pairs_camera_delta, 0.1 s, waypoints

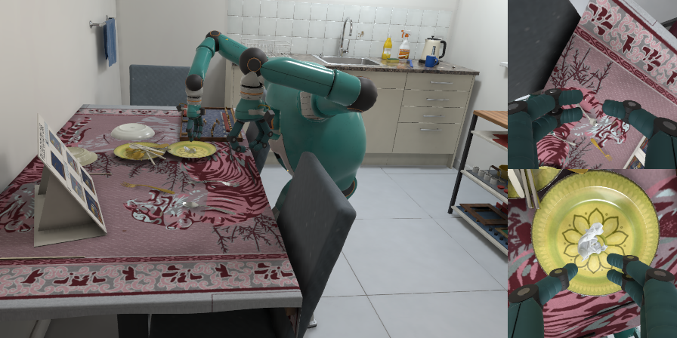R -261 -142 1886, -6 93 37, 29 -34 89, 36, tips 0 -27 145, 12 26 147, -12 26 146. L -14 -48 1160, -6 92 39, -79 20 -58, 21, tips 0 20 130, 12 -18 130, -12 -18 130. Base. Camera 690, 6 -92 -38

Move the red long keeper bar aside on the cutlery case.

R: position x=+1 y=-24 z=-10 rotation rx=+0.1 ry=+0.1 rz=-0.1 grip=+1 thumb thumb_x=+0 thumb_y=+0 thumb_z=+0 index index_x=+0 index_y=+0 index_z=+0 middle middle_x=+0 middle_y=+0 middle_z=+0 | L: position x=+0 y=+0 z=+0 grip=+1 thumb thumb_x=+0 thumb_y=+1 thumb_z=+0 index index_x=+0 index_y=+0 index_z=+1 middle middle_x=+0 middle_y=+0 middle_z=+1 | base forward=-1 left=+0 turn_left=+0.0
